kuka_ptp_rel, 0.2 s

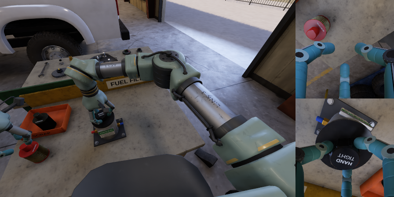R joints 94 -11 -97 73 -115 101 134, 459 157 157, 0 0 -100, -14 99 0, 44, tips 0 -30 146, 29 9 146, -24 19 146. L joints 101 82 -87 129 -124 123 -84, 331 396 225, 0 0 -100, 2 -100 0, 39, tips 0 27 146, 24 -14 146, -24 -14 146. Torso joints 394. Base. Camera 106 -8 610, 69 -10 -72, -15 -99 0

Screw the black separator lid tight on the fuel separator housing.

R: PTP_REL {A1 0.03, A2 0.08, A3 -0.14, A4 0.05, A5 0.33, A6 -0.35, A7 -2.20}
R: GRIP(48.0)
R: SET_thumb({thumb_x 0.0, thumb_y -3.0, thumb_z 0.5})
R: SET_index({index_x 2.6, index_y 1.4, index_z 0.5})
R: SET_middle({middle_x -3.1, middle_y 1.5, middle_z 0.7})
L: PTP_REL {A1 -0.01, A2 -0.07, A3 -0.01, A4 -0.05, A5 -0.01, A6 0.00, A7 0.01}
L: GRIP(39.1)
